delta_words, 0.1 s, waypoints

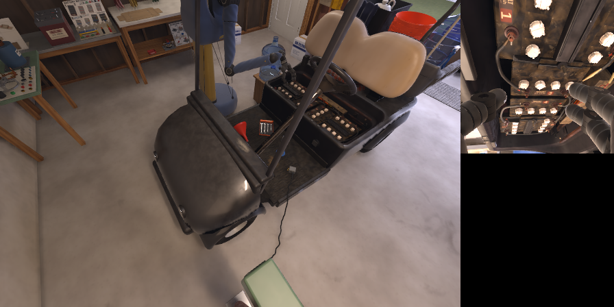R 599 1131 1717, 45 82 -35, 76 -14 64, 79, tips 0 -52 176, 15 50 178, -15 50 178. Base. Camera 1822, 0 81 59, 100 0 0

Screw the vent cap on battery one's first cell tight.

done
